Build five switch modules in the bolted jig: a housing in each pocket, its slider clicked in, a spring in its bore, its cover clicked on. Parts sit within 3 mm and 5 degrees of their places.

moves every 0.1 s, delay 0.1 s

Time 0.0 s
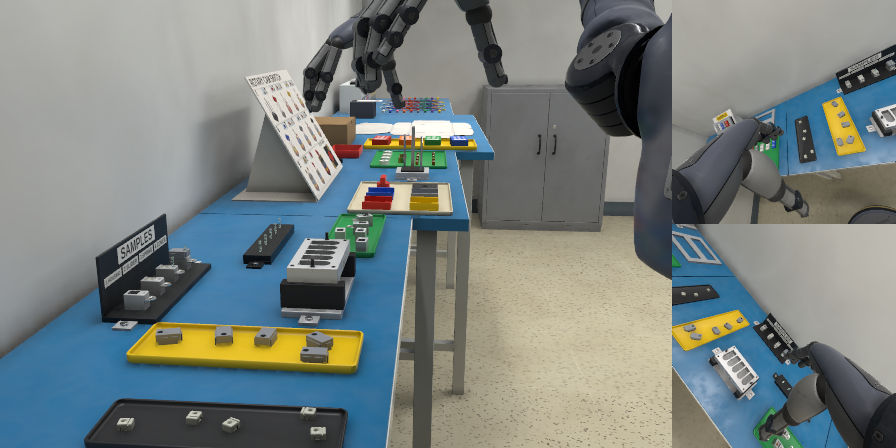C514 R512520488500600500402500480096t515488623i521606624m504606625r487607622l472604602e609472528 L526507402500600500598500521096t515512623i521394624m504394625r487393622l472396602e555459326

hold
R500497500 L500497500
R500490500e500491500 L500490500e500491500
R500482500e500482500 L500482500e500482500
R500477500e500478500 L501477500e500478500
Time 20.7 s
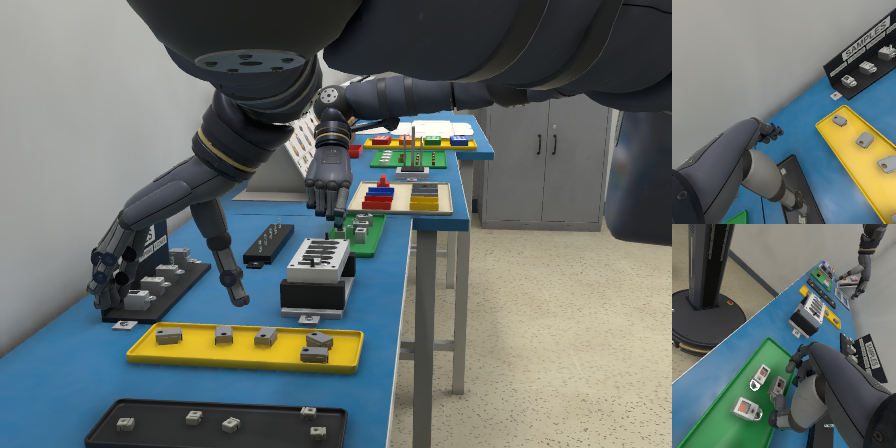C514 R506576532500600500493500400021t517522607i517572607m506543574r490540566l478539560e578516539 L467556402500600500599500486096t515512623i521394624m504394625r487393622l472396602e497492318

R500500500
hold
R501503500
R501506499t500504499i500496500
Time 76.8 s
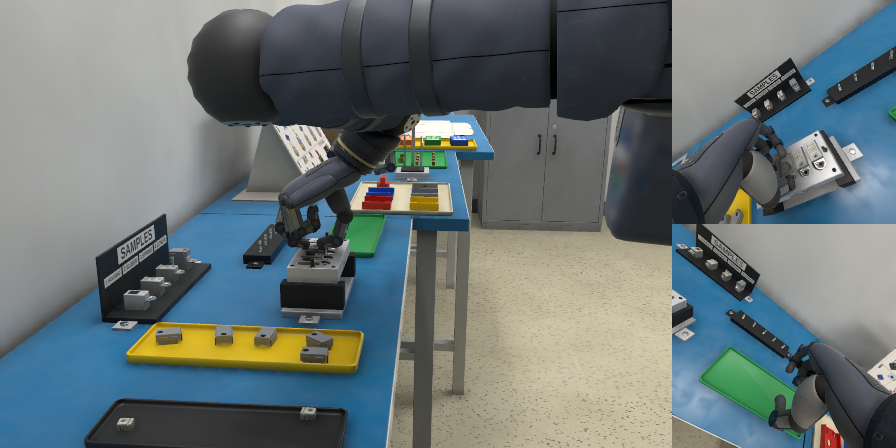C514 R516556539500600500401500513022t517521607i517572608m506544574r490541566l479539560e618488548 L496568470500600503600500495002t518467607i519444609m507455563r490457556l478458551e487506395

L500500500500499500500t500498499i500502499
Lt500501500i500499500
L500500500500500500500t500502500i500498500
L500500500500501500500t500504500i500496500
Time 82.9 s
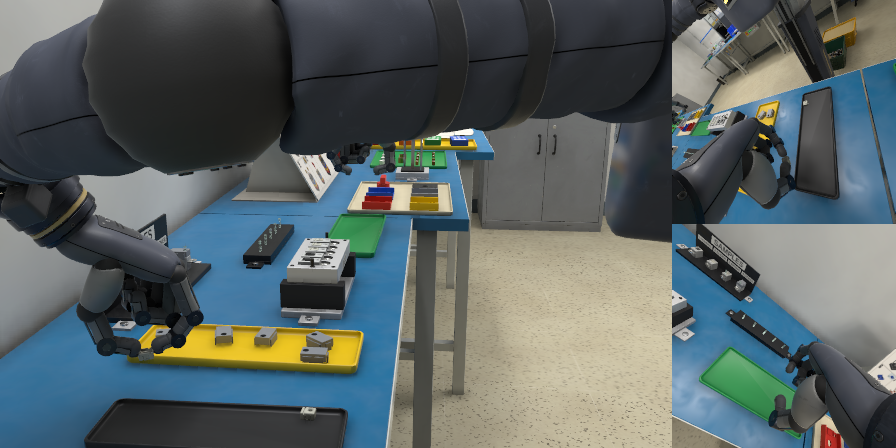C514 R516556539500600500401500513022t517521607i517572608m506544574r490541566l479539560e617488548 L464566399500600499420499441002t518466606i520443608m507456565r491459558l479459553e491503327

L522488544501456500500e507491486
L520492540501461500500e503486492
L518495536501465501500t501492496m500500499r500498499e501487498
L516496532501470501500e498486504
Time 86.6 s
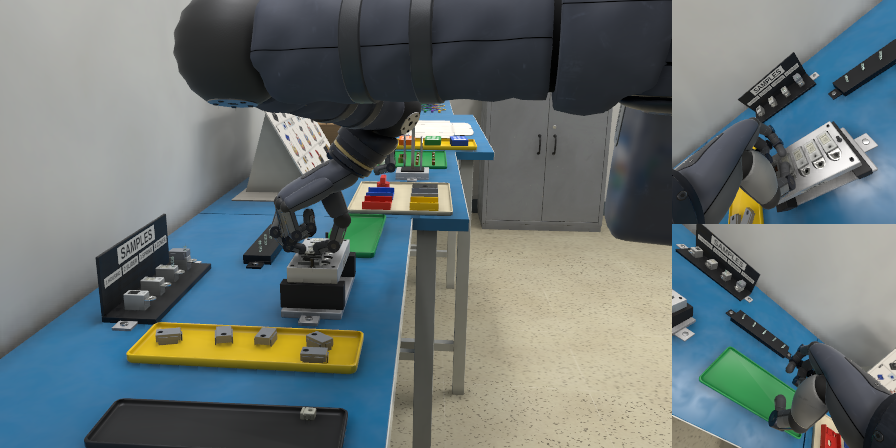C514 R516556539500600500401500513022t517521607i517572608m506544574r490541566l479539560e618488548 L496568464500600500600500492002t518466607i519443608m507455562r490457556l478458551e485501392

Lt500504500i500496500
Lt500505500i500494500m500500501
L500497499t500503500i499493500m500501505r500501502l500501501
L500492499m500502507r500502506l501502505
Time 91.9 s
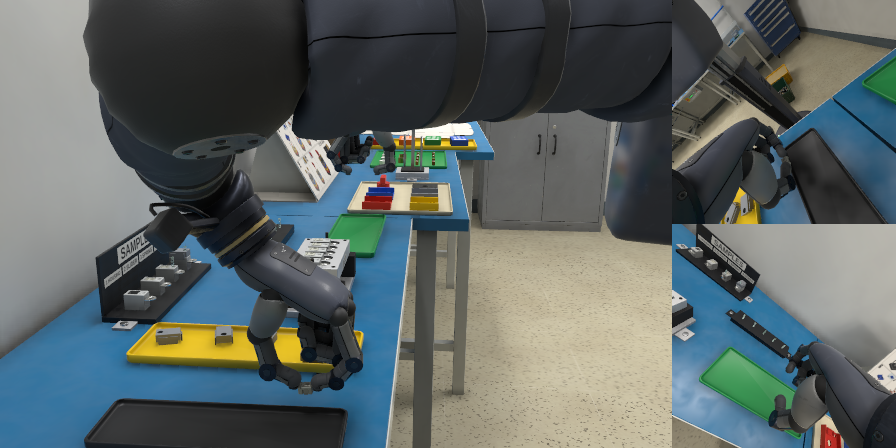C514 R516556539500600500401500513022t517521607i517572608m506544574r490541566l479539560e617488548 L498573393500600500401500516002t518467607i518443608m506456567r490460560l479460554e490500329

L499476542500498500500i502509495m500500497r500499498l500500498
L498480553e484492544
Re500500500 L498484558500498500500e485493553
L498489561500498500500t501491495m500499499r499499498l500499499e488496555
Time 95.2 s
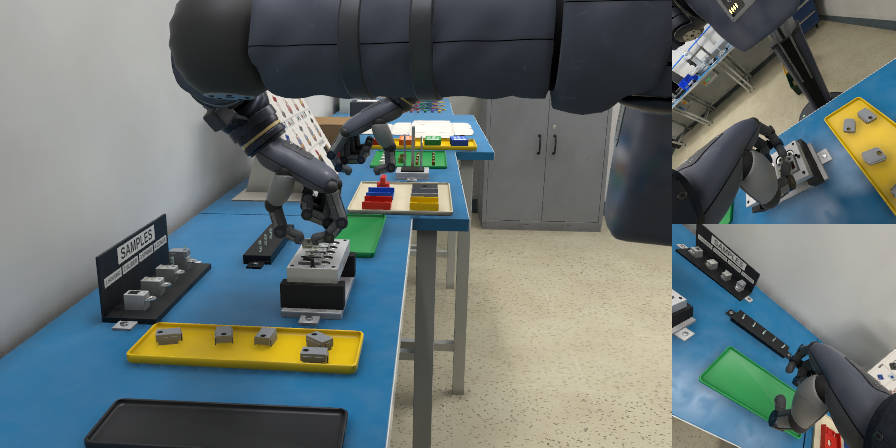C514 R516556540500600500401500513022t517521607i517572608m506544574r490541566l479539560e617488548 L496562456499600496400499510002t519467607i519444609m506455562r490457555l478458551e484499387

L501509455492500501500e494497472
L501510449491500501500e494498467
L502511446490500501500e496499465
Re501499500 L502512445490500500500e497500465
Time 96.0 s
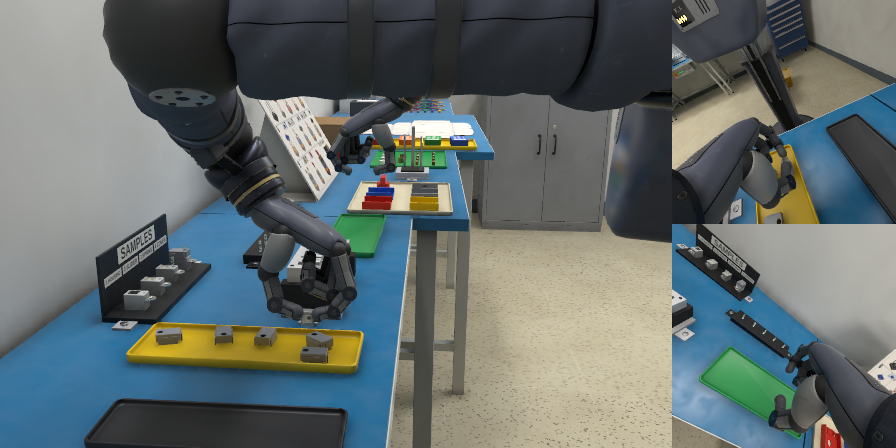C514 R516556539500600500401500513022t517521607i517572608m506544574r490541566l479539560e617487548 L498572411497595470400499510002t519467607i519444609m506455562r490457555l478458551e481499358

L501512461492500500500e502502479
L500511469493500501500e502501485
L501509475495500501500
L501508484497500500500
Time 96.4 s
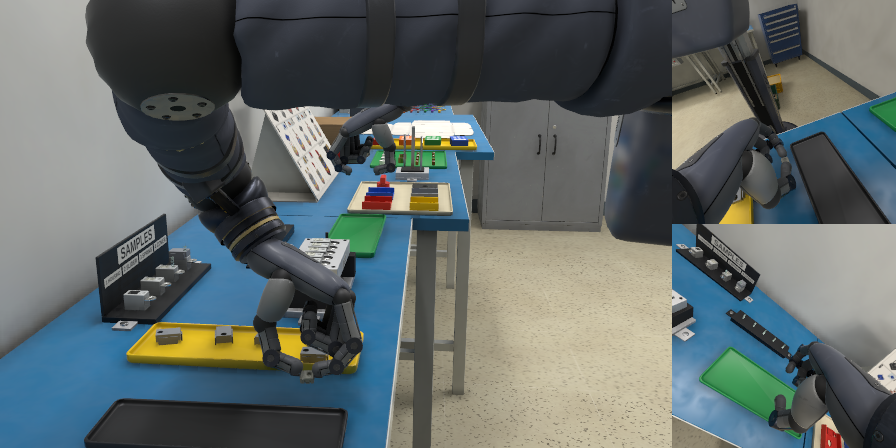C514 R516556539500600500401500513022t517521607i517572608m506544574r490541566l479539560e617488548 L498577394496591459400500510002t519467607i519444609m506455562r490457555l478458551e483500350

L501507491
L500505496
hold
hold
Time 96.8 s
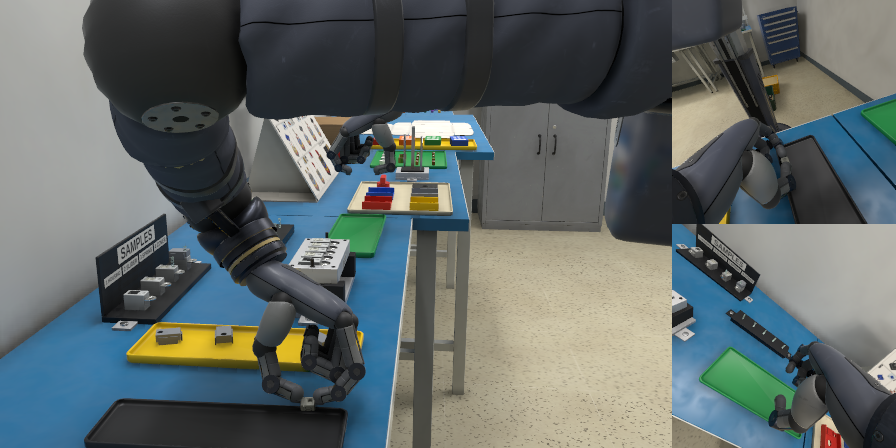C514 R516556539500600500401500513022t517521607i517572608m506544574r490541566l479539560e617488548 L498580390496591458400500510002t519467607i519444609m506455562r490457555l478458551e483501349

hold
L500501500
L500502500
L500503500
L500503500
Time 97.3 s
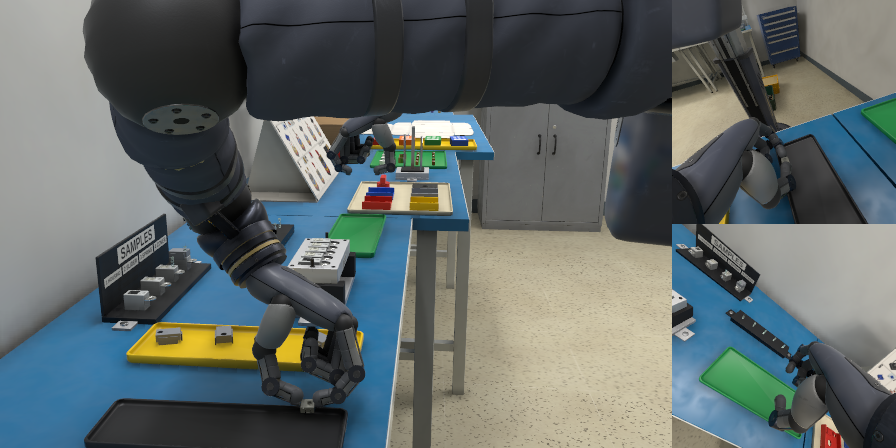C514 R516556539500600500401500513022t517521607i517572608m506544574r490541566l479539560e617488548 L498581390496591458400500510002t519467607i519444609m506455562r490457555l478458551e483501349

L500502500
hold
hold
Lt501493496i501506496
Lt500498499i500502499
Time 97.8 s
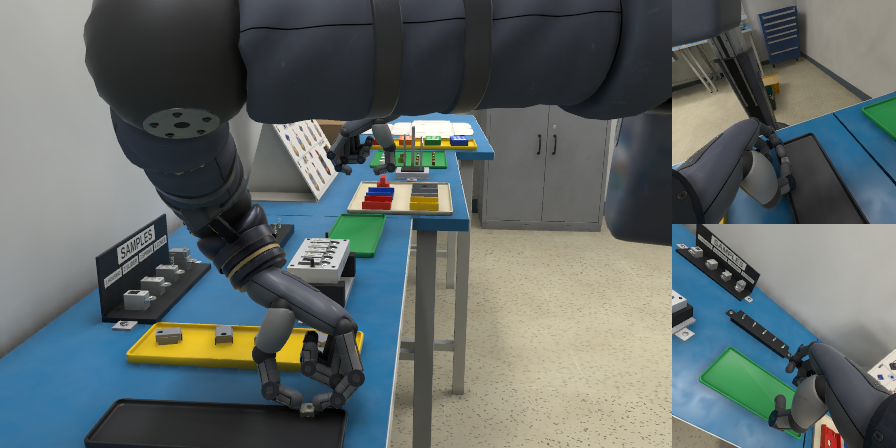C514 R516556539500600500401500513022t517521607i517572608m506544574r490541566l479539560e617488548 L498581390496591458400500510002t519467607i519444609m506455562r490457555l478458551e483501349

Lt500501500i500499500
Lt500502500i500498500
Lt500504501i500496500
Lt499506501i499492500m500501503r500501502l500502502
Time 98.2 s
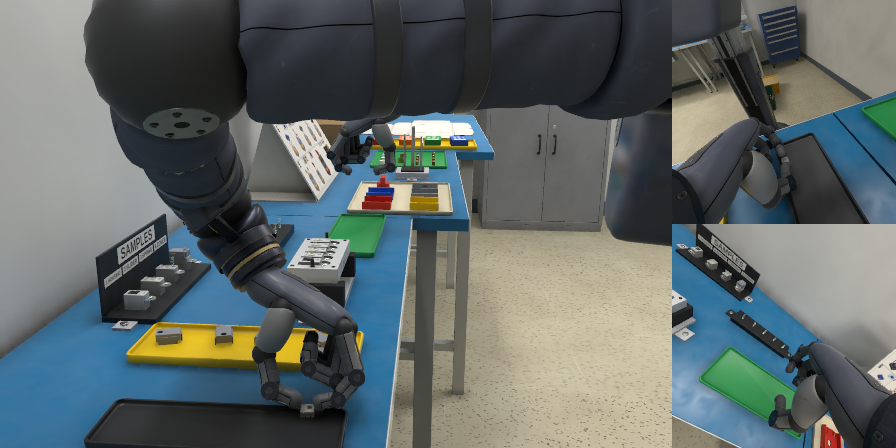C514 R516556539500600500401500513022t517521607i517572608m506544574r490541566l479539560e617488548 L498581390496591458400500510004t519468607i519442609m506455562r490457555l478458551e483501349

L500496501t499502499m500501506r500501504l500501503
L501491501502500500500i499496499r500502507l501502506
L500487499512500499500m500500506l501501503
L500486496523500498500m500500506l501502504
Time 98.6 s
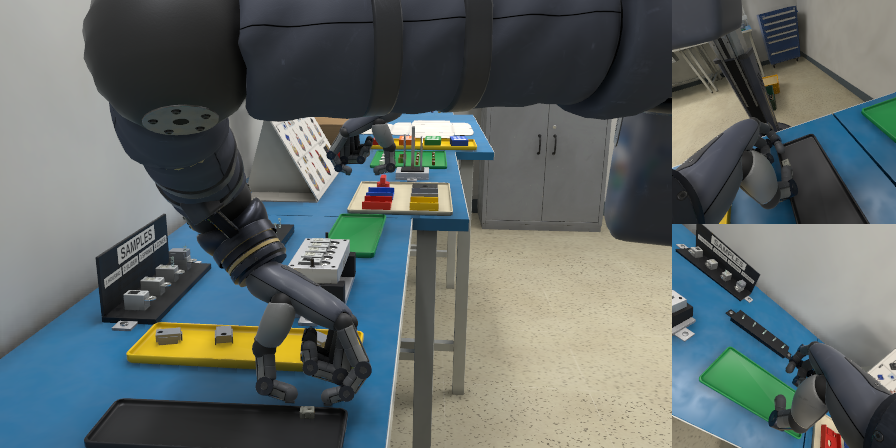C514 R516556540500600500401500513022t517521607i517572608m506544574r490541566l479539560e617488548 L499579391496592461400500510010t518471606i518435608m506456568r490459561l478460555e484500345

L500490493528500497500m500500505r500500502l501501503e518497448
L500496493527500497500r500500502e520500454
L499500497516500498500m500500502r500500502
L499501500505500500500m500500501r500500502l500500502
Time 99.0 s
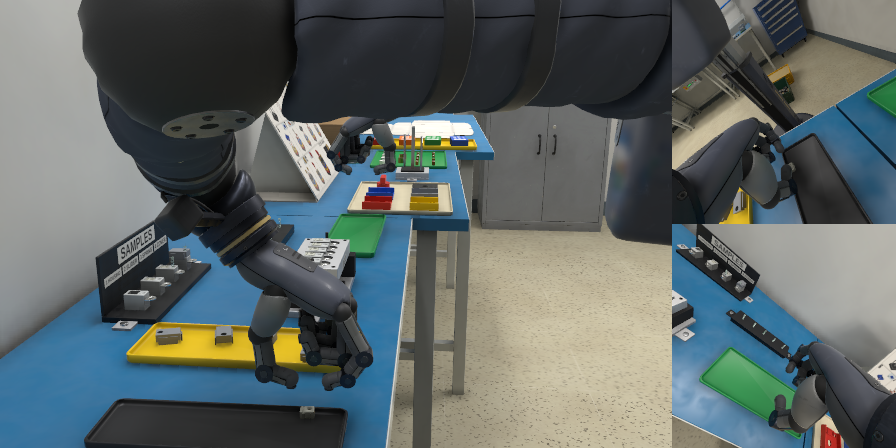C514 R516556539500600500401500513022t517521607i517572608m506544574r490541566l479539560e617488548 L498576390500600499400500510010t518471606i518435608m506457573r490460564l479461558e491499326

Lr500500502l500500501
hold
hold
L500504501500498499500
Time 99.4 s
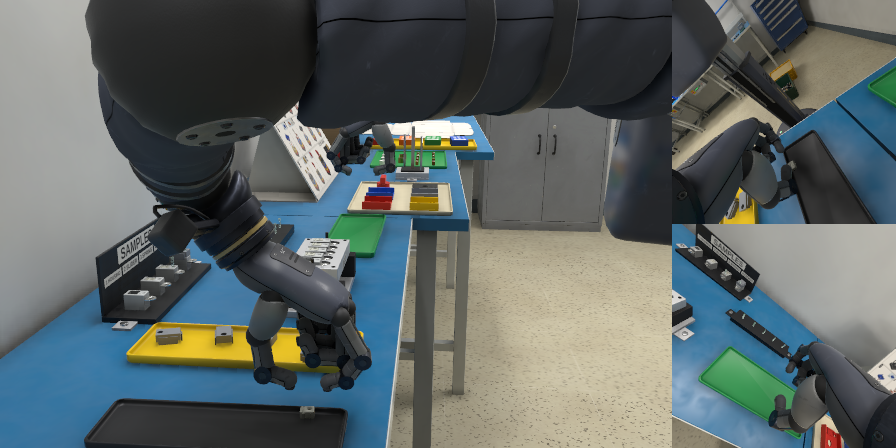C514 R516556540500600500401500513022t517521607i517572608m506544574r490541566l479539560e617488548 L498576390499600500400499510010t518471606i518435608m506457574r490460566l479461559e491499326

L499508503500496499500
L499509503500495500500
L499507502500496500500
hold
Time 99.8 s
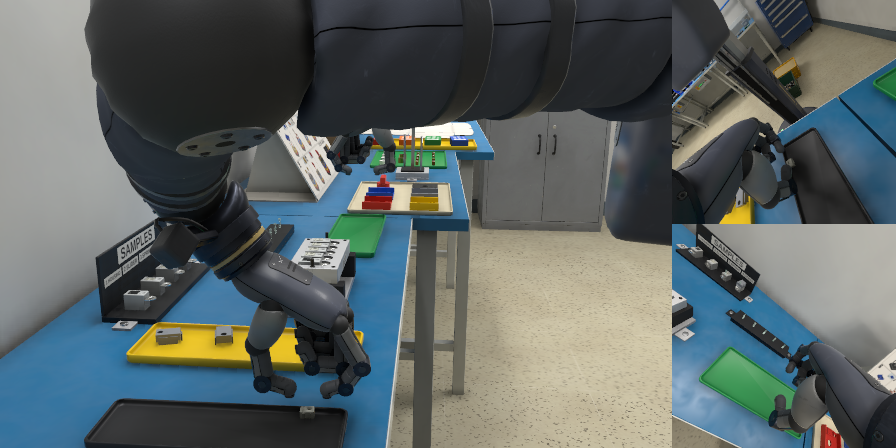C514 R516556539500600500401500513022t517521607i517572608m506544574r490541566l479539560e617488548 L498579391500600500400500504010t518471606i518435608m506457574r490460566l479461559e491501327

hold
hold
hold
L500503500
L500507499t500496500i500504500
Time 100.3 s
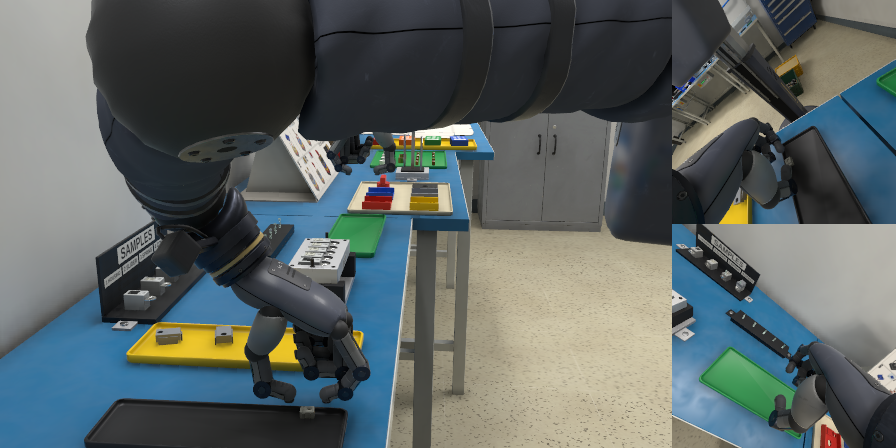C514 R516556539500600500401500513022t517521607i517572608m506544574r490541566l479539560e617488548 L498579391500600500400500503010t518471606i518435608m506457574r490460566l479461559e491501327

L500507499t500495500i500505500
L500505500i500505500
Li501505500
Li501505500
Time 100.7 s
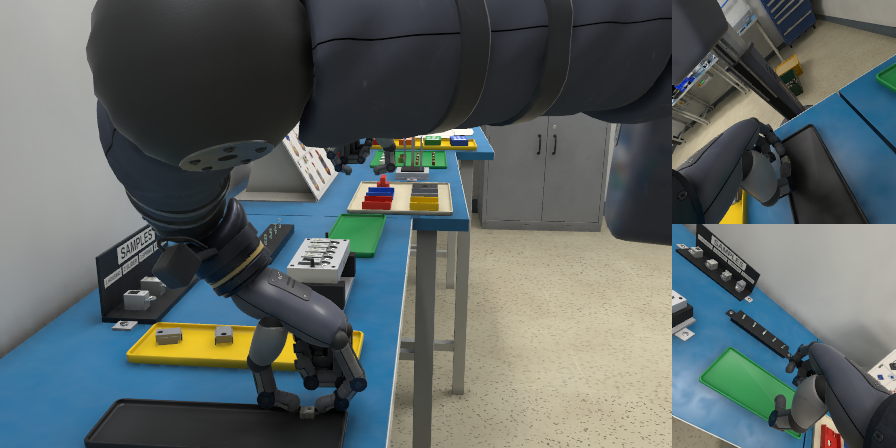C514 R516556539500600500401500513022t517521607i517572608m506544574r490541566l479539560e617488548 L498582391500600500400500504003t518466606i518440608m506457574r490460566l479461559e491502327

Lt500499500i501505500
Lt500501499i500501499
Lt500497498i500503498m500500498r500500498l500500499
Lt501494496i501505496m500500497r500500497l501500497
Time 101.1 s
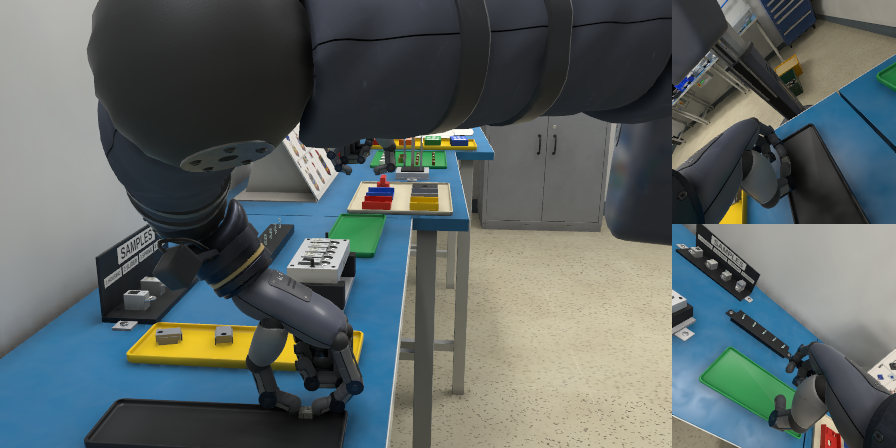C514 R516556539500600500401500513022t517521607i517572608m506544574r490541566l479539560e617488548 L498582391500600500400500504002t518467606i519443608m506457574r490460566l479461559e491502327

Lt501493496i501506496m500500497
L501496500t501492496i502508496m500500497r500500497
L501492500i501508496m500500497r500500497l501500497
L500488500m500500497
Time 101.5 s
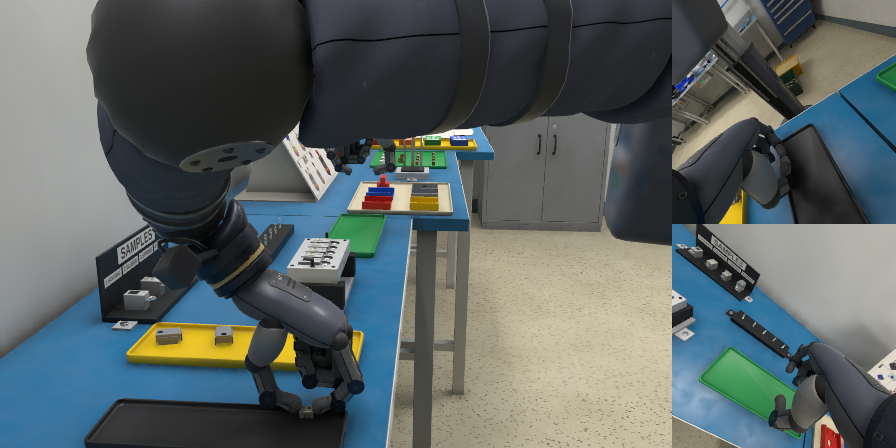C514 R516556539500600500401500513022t517521607i517572608m506544574r490541566l479539560e617488548 L498581391500600500400500504002t518466606i519443608m506457570r490460563l479461557e491502327

L500484501m500500497r500500497
L500479506m500500497r500500497l500500498
Re500501500 L500475514e495488509
L499474528m500500497r500499497l500499498
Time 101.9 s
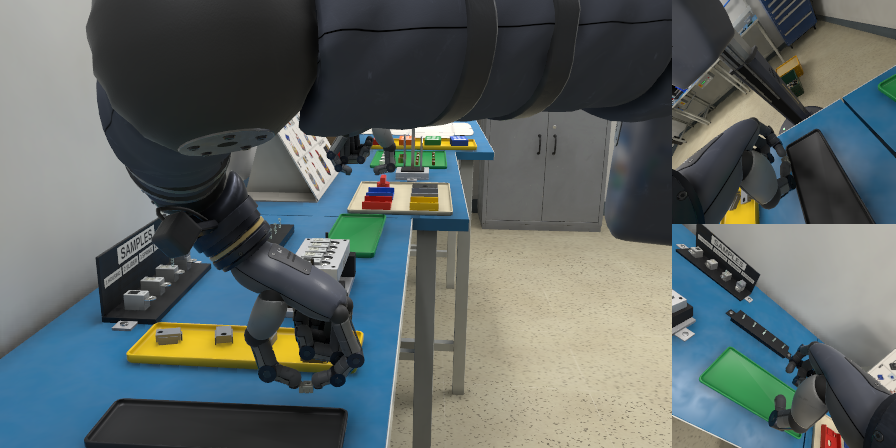C514 R516556539500600500401500513022t517521607i517572608m506544574r490541566l479539560e617488548 L498573393500600500400500503002t518466606i518443608m506456567r490460559l479461554e491498328

L499475542
L499479552499501500500
L498484558t500492496m500499498r499499499l500499499e483493555
L498490561e487494557
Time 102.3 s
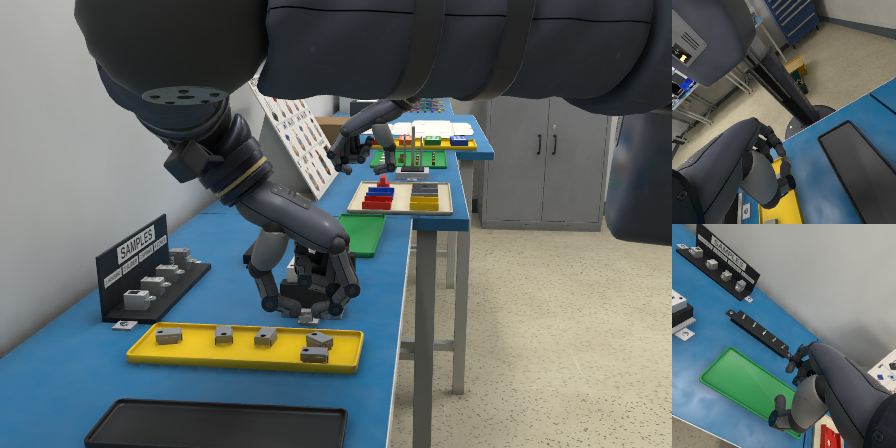C514 R516556539500600500401500513022t517521607i517572608m506544574r490541566l479539560e617488548 L497563412500600499400500505002t518466606i518443608m506456564r490459557l479460552e483495347

L499494561e492497557
L499497560m500499500r500498499l500499499e496503558
L499498559e500505557
L499500552e504503550
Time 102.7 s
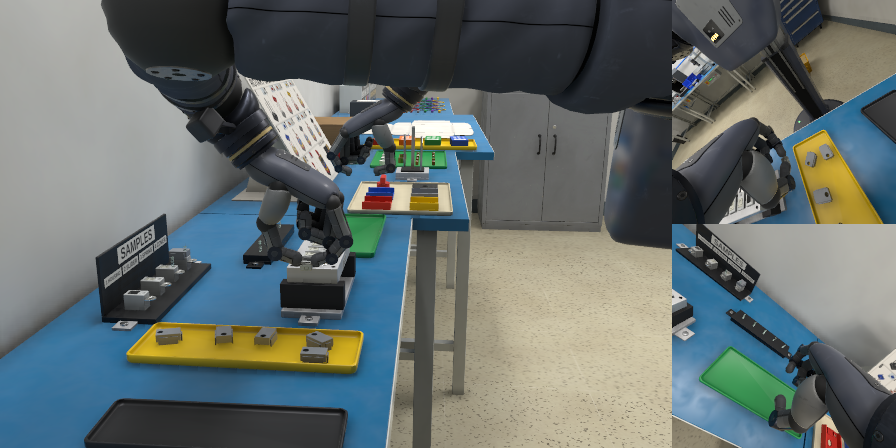C514 R516556539500600500401500513022t517521607i517572608m506544574r490541566l479539560e617487548 L497560439500600499400501505002t518466606i518443608m506455563r490458556l478459551e481495373

L499502544
L499505534
L499509524
L499512513
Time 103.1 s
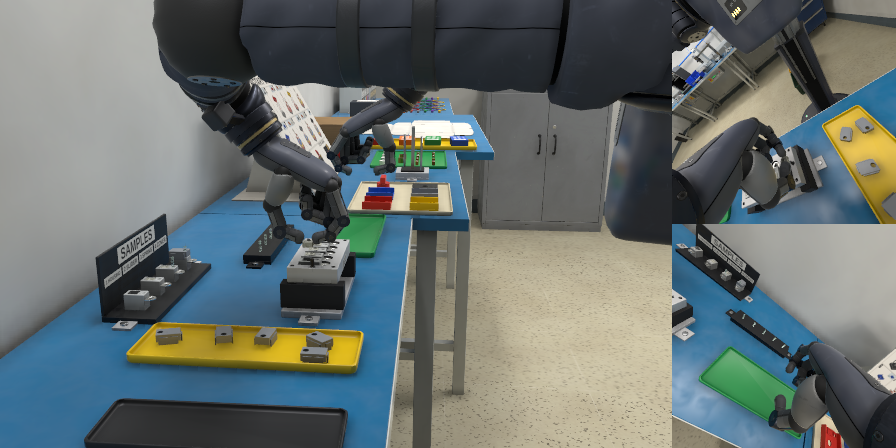C514 R516556540500600500401500513022t517521607i517572608m506544574r490541566l479539560e617488548 L496562457501600499400501505003t518466606i518443608m506455563r490457556l478458550e484498389

L499511504
L500507500
hold
hold
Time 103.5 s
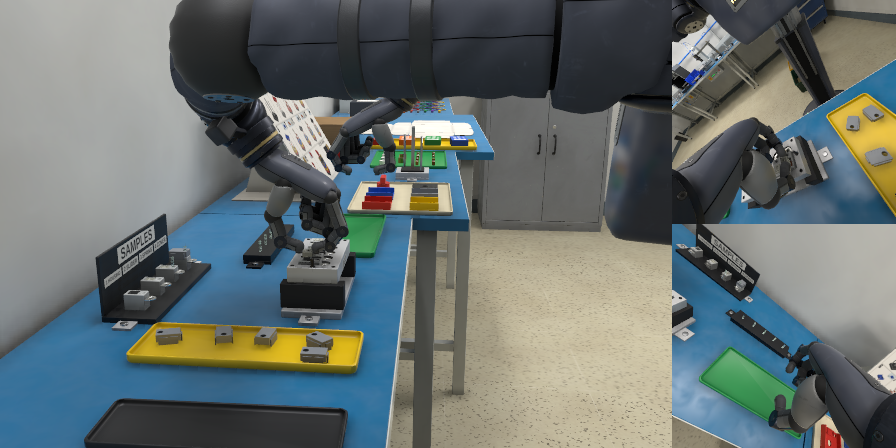C514 R516556539500600500401500513022t517521607i517572608m506544574r490541566l479539560e617488548 L496566459500600499400500504003t518466606i518443608m506455563r490457556l478458550e485501390

L500499500500500501500
hold
L500500499500501500500
L500501499500505500500
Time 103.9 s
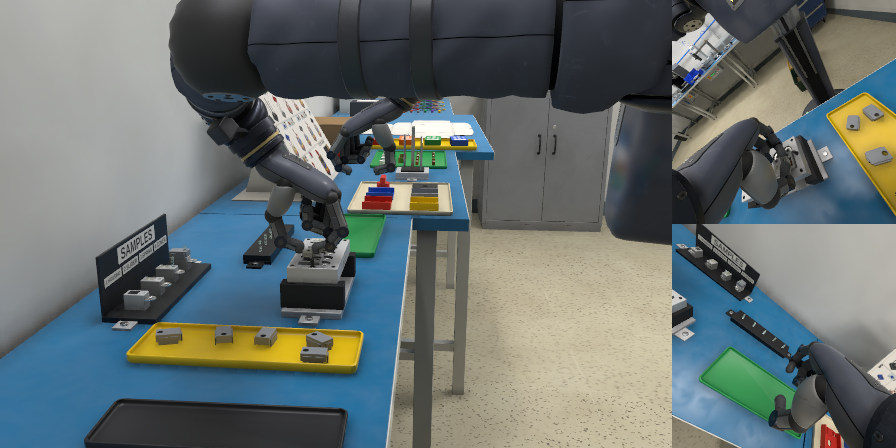C514 R516556539500600500401500513022t517521607i517572608m506544574r490541566l479539560e617488548 L496566459499600499400499505003t518466606i518443608m506455563r490457556l478458550e484500390

L500502500499508501500
L500503500499506502500
L500504500
L500504500
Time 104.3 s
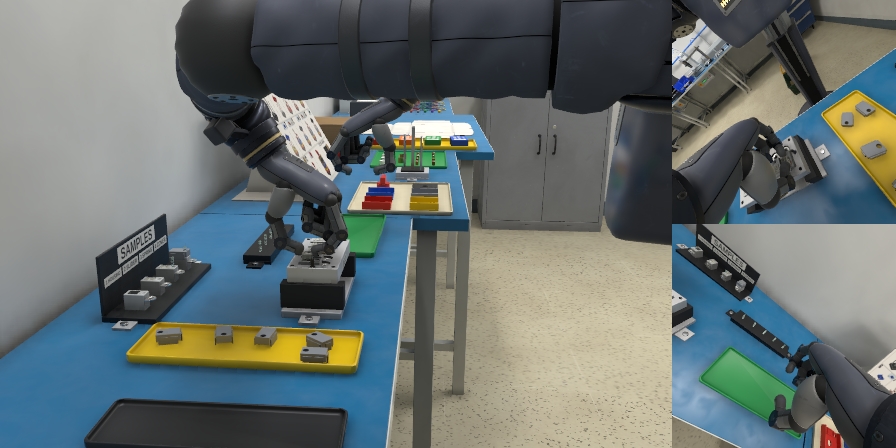C514 R516556540500600500401500513022t517521607i517572608m506544574r490541566l479539560e617488548 L496567459498600498401498513003t518466606i518443608m506455563r490457556l478458550e485501392

L500503500
L500502500e500499502
Le500496501
hold
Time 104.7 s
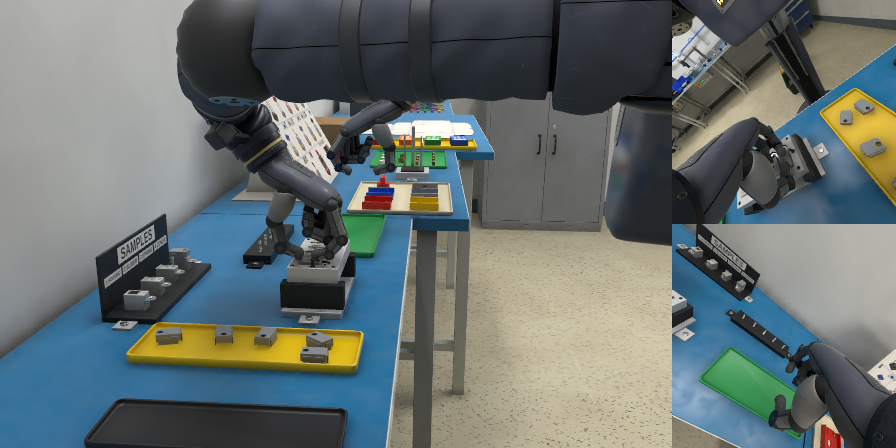C514 R516556539500600500401500513022t517521607i517572608m506544574r490541566l479539560e618489548 L496568459498600498401498513003t518466606i518443608m506455563r490457556l478458550e485500393

hold
hold
Rt513507503i500507503m500500507r500499501
Rt537525501i500528509m498510532r500498515l500499504
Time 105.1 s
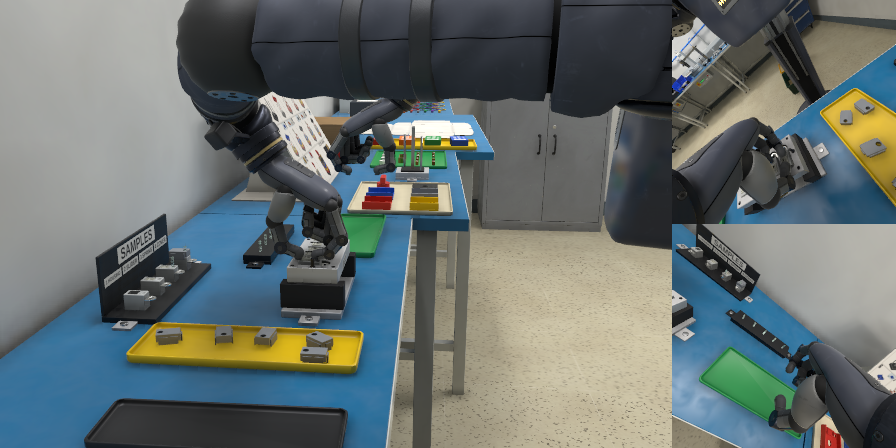C514 R516556539500600500401500513022t517521607i517572608m506544574r490541566l479539560e618489548 L496568459498600499401498513003t518466606i518443608m506455563r490457556l478458550e485500393

Rt548545490i502554501m497553551r496523547l496507529
Rt538559475i507557490m498597529r493575548l487542544
Rt509560465i508542482m500599496r492605514l477575526
Rt492542473i508516490l483572501
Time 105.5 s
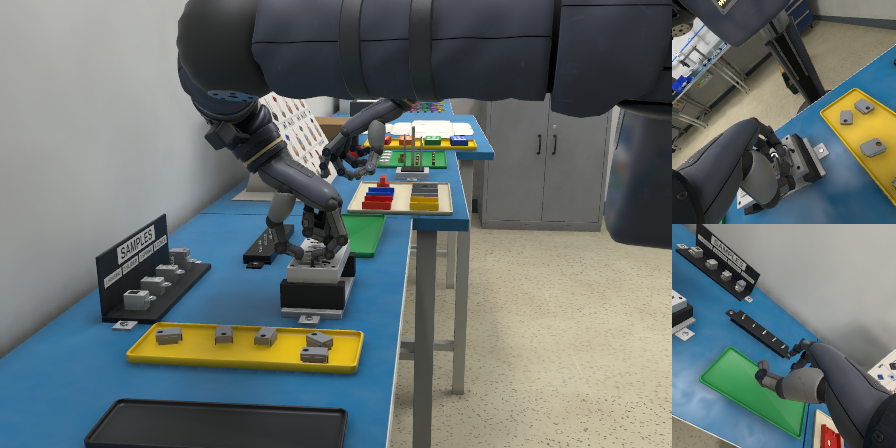C514 R516556539500600500401500513036t570571595i520630608m503613626r485582621l469557600e618489548 L496568459498600498401498513003t518466606i518443608m506455563r490457556l478458550e485500393

Rt488522485i504506494m501511492r500530486l496546483
Rt493504499i499492508m500496503r501503497l500516488
Rt496487510i492463524m499458519r501476514l501498501
Rt489471514i491428527m500415501r504428509l506460515
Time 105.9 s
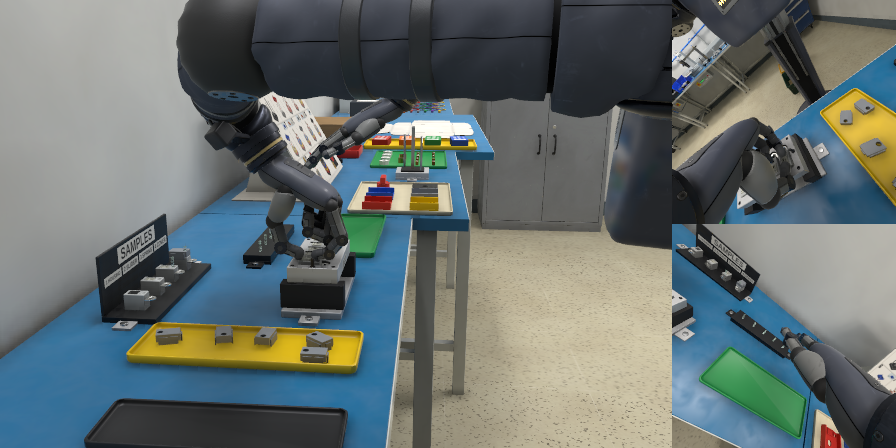C514 R516556539500600500401500513024t559601575i525637604m504644611r483637605l459620588e618489548 L496568459498600498401498513003t518466606i518443608m506455563r490457556l478458550e485500393

Rt478459510i494420515m502406467r506406475l515426498
Rt468457497i499446502m503438450r506429453l516429469
Rt476469493i501475497m502479462r503471452l506457460
Rt486482495
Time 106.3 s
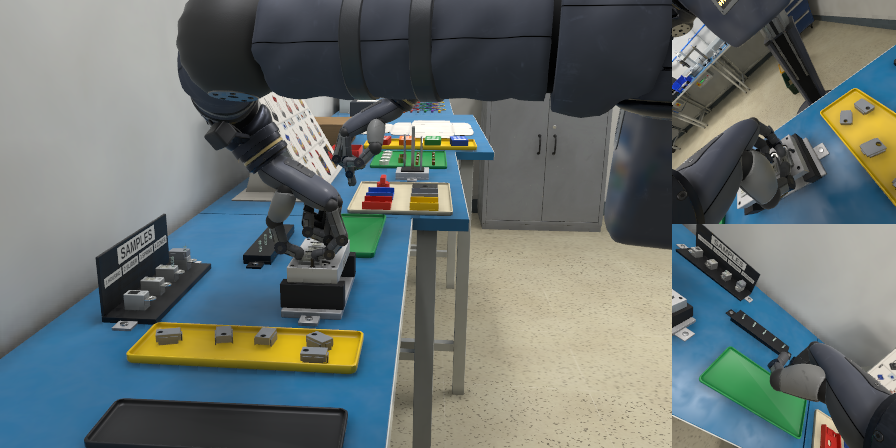C514 R516556539500600500401500513000t532557585i517555626m506545582r489541580l472541579e618489548 L496568459498600498401498513003t518466606i518443608m506455563r490457556l478458550e485500393

Rt495493497i500497499m500499496r500500493l504500492
R500500499t496496498i500495499r500500498l502501495 Lt500494497i501506497
R498500493 Lt500498499i500502499
R496501486500500501500i500497499 Lt500501500i500499500
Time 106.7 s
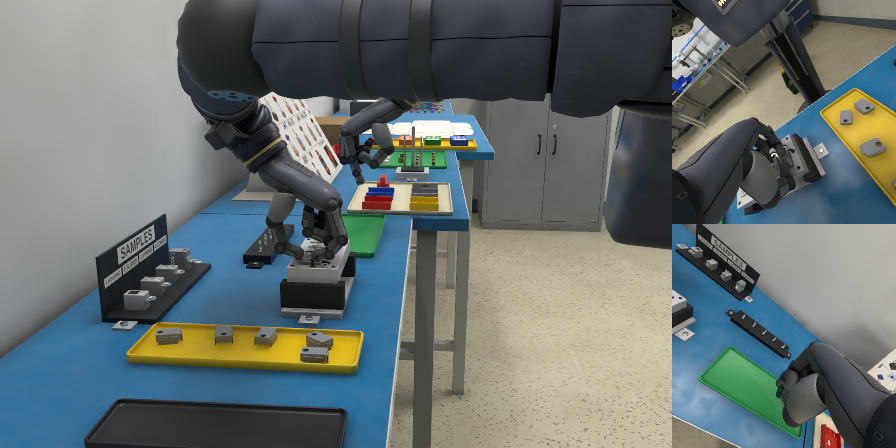C514 R516556539500600500401500513000t522545581i517549625m506543574r490540566l478538561e617488548 L496568459498600498401498513003t518466606i518443608m506455563r490457556l478458550e485500393

R493502476500500502500i500499500 Lt500502500i500498500
R491503468500500503500 Lt500504501i499496500
R489503458499500504500e482498500 Lt500505500i499495500
R486502451499500504500e474497499 L500499500t500503500i499493500m500501505r500502504l501502502
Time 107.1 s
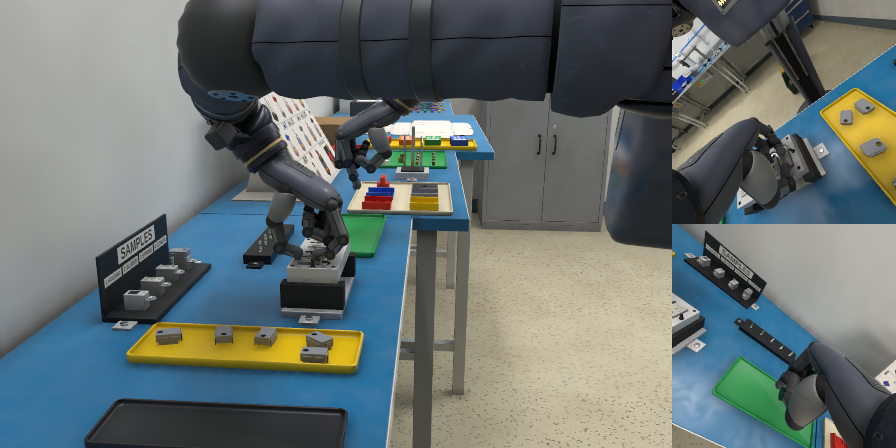C514 R513557527496600500401496513000t521544580i517548625m506543574r490540566l478539560e612488548 L496568459498600498401498513007t518469607i518440608m506455563r490457556l478458550e485500393

R485501448499500504500e470499498 L500497499m500500506r500501504l500502505
R485501448499500505500e467502496 L500494499i500497500m500500506r500502507l500501504
R485500449500500505500e465503495 L500487500m500500506l500501506
R486500451500500504500e463505493 L499483499500498500500i500501500m500501505r500500504
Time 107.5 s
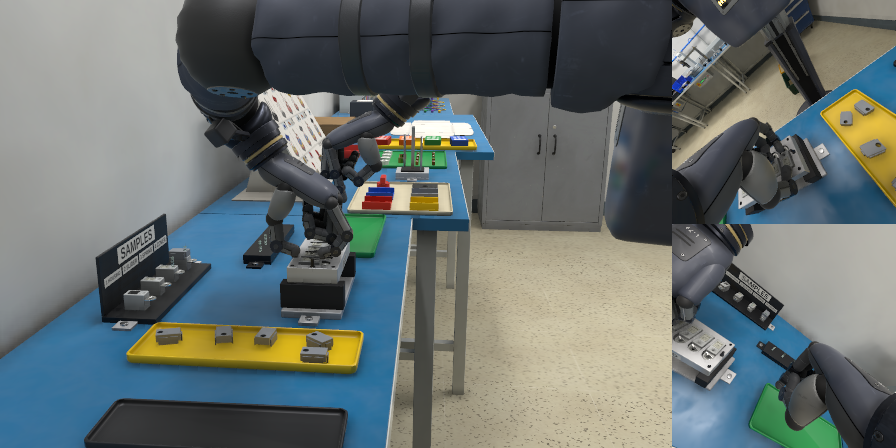C514 R506558505490599499401490513000t521544580i517548625m506543574r490540566l478539560e597488546 L496566459498600498401498513012t518471607i518434608m506455569r490459561l478460555e485498393

R488500455499500504500e465505491 L493487495500488499500m500501504r500500502l501501504
R490501462499500504500e469505490 L486493490501476499500r500500502
R492505471499500503500 L478497484501465500500
R494510480500500502500 L473499480501458500500
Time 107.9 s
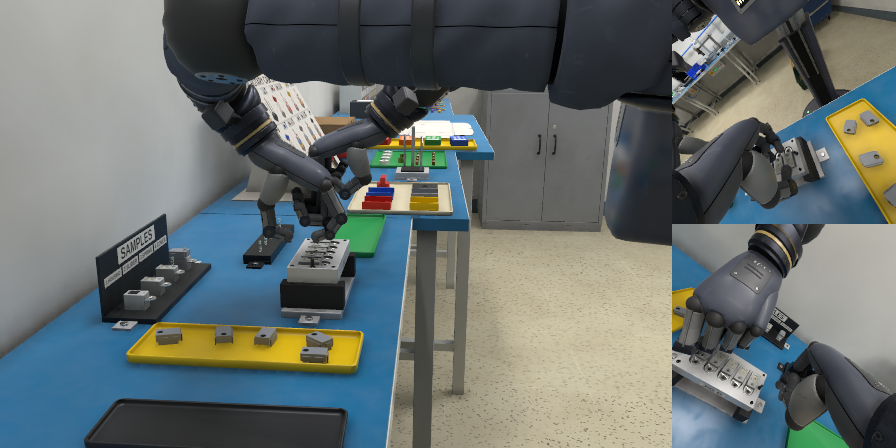C514 R501558487484599498402484513000t521544580i517548625m506543574r490540566l478539560e583491542 L492561456499600499401498488011t518471607i517435608m506456574r490459565l479461559e482496380

R497511489 L470500478501455500500r500500501e495496443
R499510496 L468499477501454500500e499492446
R501508500 L467499476501454500500e503490449
R501507501 L468500477500454500500e507489452
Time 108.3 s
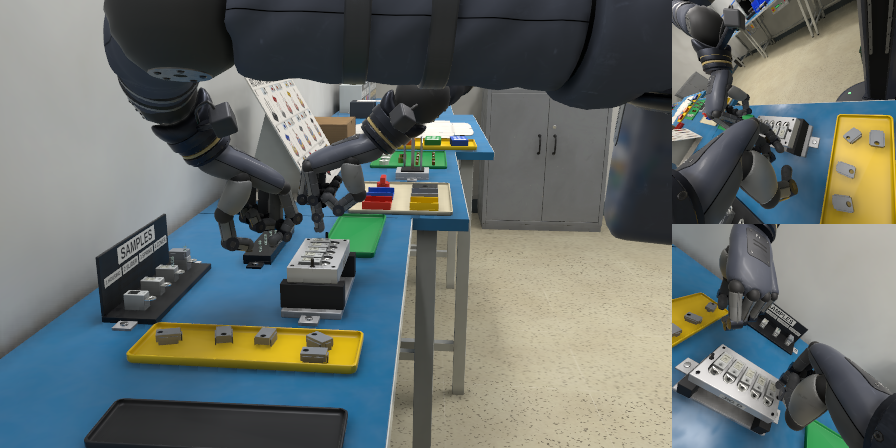C514 R500563482483598498402483513000t521544580i517548625m506543574r490540566l478539560e580494541 L478561447500600499431499428011t518471607i517435608m506456574r490459566l479461559e482493356

R500508500 L472500479500454500500e509484460
R500511500 L476500483501455500500e510478469
R501514500 L480500486501462500500
R502517500 L484500490501471500500e506486488
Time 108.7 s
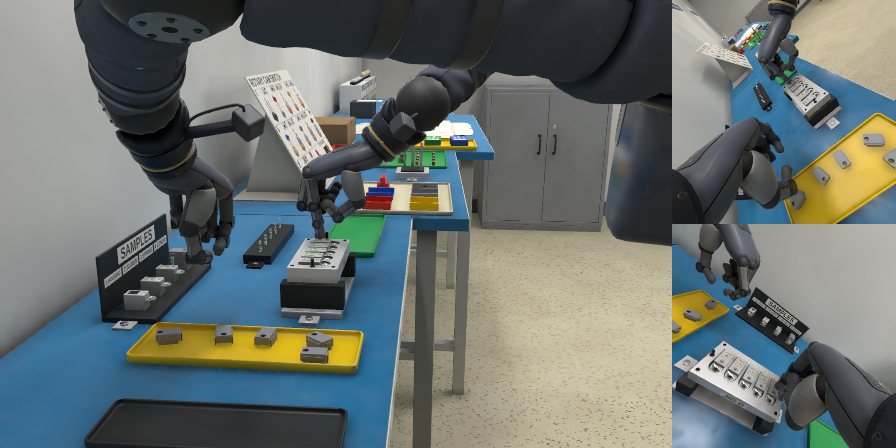C514 R499564483481598499403481513000t521544580i517546624m506543574r490540566l478539560e580496541 L466561438500600500492500400011t518471607i517435608m506456574r490459566l479461559e486485343

R501518500i500502501 L487501494500483500500e504493491
L490501496e502500494
Ri499503501 L494501498
Ri499503501
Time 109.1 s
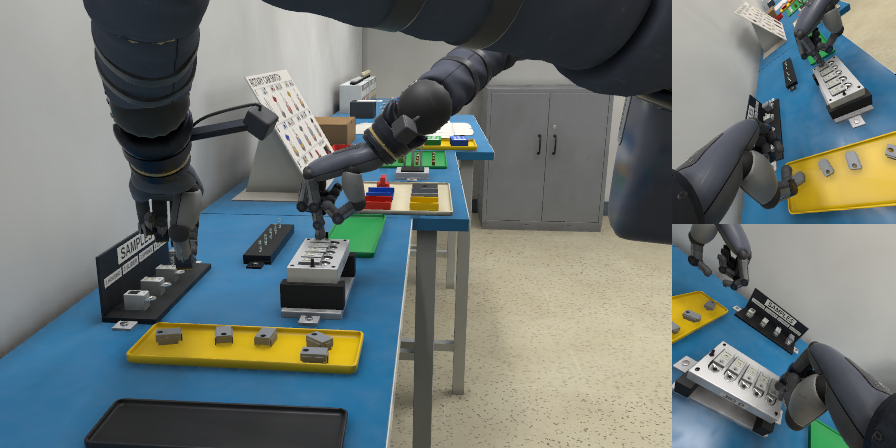C514 R499564483480598498403480513000t521544580i518545624m506543574r490540566l478539560e580497541 L462561435500600500513500401011t518471607i517435608m506456574r490459566l479461559e487484340

hold
Ri499504501 L498501501500500500500
Ri499505502
R502515500i499506502
R501507500
